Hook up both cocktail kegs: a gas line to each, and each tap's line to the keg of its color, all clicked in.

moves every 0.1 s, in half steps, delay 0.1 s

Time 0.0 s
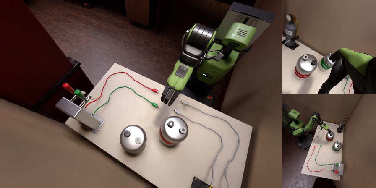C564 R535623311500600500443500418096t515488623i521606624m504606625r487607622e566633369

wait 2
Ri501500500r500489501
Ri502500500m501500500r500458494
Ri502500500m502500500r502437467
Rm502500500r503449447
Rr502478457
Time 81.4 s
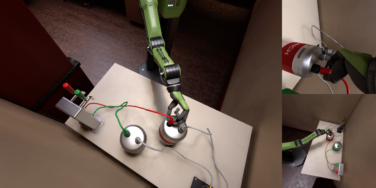C564 R535650287457554427587502450017t517527625i524559626m507559625r490543556e521644400

R497530499t506550473i494469484m499480490
R496540497i494469484
R495552496
R494564497i494472487m497477487
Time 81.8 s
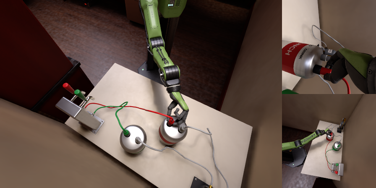C564 R535651287457552426587500450016t514527625i524558626m509559625r490543556e521646401

R491570496
R493568495
R492564493513500502500
hold
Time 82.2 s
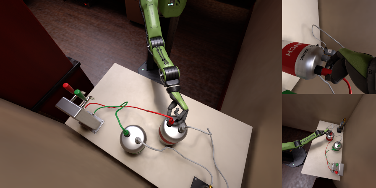C564 R535653288457551425587498450016t510527624i524557626m505559625r490543556e521647401

hold
R494548494t510544479i494476489m500480489
R495532496t509537484i495480491m501484491r500501499
R498518497t507530490i496484494m500488494
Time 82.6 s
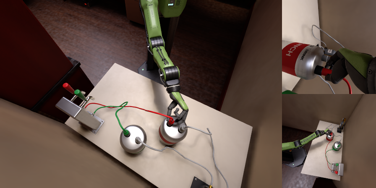C564 R535653288458552426587499450016t510527624i525557626m505559625r490543556e521646401

R499506498508498502500t506525493i498486495m498490496
R499492498t508522494i502487495m498492496
R499488498t506520495i499488496m499493497
R498484501t504518495i499489496r500499501
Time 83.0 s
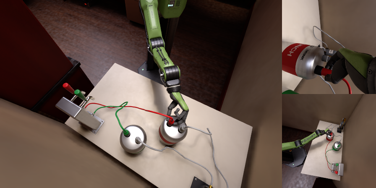C564 R535652288458554428587502450018t511526625i523558627m507559626r490544555e521646400

R498480501t502517496m500494498
Rt501516496
R499484503t499516496m500495497
Rt498515496
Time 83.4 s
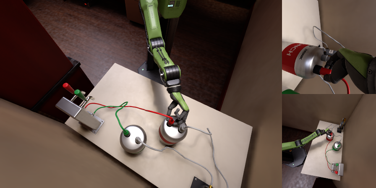C564 R535651287458555428587503451018t515526625i525559627m507559626r490543556e521645400

Rt497515496m499496498
Rt497511498i497492498m499497499
Rt499504499i499497499m500499500
Rt500499500i500501500m501501500
Rt500498500i501502500m501503500
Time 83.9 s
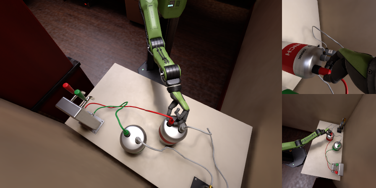C564 R535649288458554427587502451019t515525625i525559627m507559625r490543556e521644400

Rt500497500i500503500m500504500
Rt500496499i500504499m500505500
Rt500494499i499512499m500509500r500498504
Rt500499499i499510499m500508500r500497506
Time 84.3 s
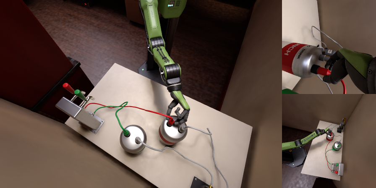C564 R535649288458554428587502451027t515521625i525563626m507564625r490543556e521644400

Rt500502500m499505500r500498508
Ri499501500m499502500
R502498503r500500504
R510486517499498498500t500502500
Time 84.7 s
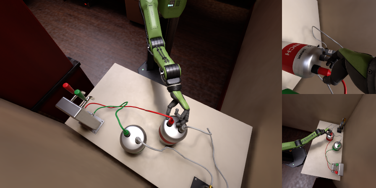C564 R535649288458555428587502451034t515521625i524571626m506571625r490540564e521644400

R520470532499496498500t500497500i500504500m500504500
R529454543500494496500t500488500i500512500m500512500
R534444548499494494500t500487500i500513500m500513500
R536444544496494493500m500509500
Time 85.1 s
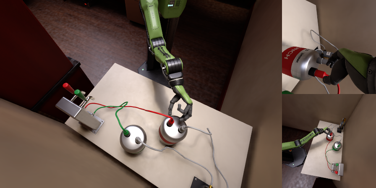C564 R539644293460555426588500453042t515518625i524576626m506575625r490540566e524647402

R533452534495496491500
R527464524495496491500
R520474516497498495500
R512486509498498497500
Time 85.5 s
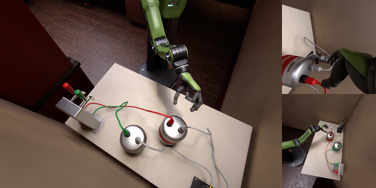C564 R546633301467555423590493456060t515509625i524585626m506584625r490540566e529648405

hold
hold
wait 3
R498500501
hold
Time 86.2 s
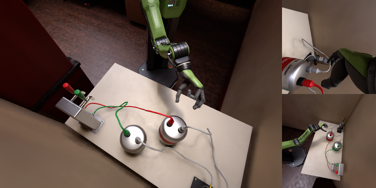C564 R547632302468554423590492457060t515509625i524585626m506584625r490540566e530648405

hold
hold
hold
hold
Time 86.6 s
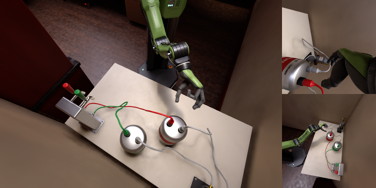C564 R547632302468554423590492457060t515509625i524585626m506584625r490540566e530648405

hold
hold
hold
hold
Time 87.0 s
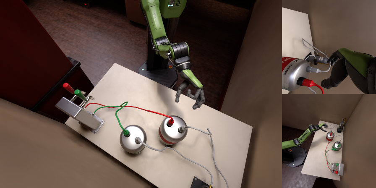C564 R547632302468554423590492457060t515509625i524585626m506584625r490540566e530648405

done
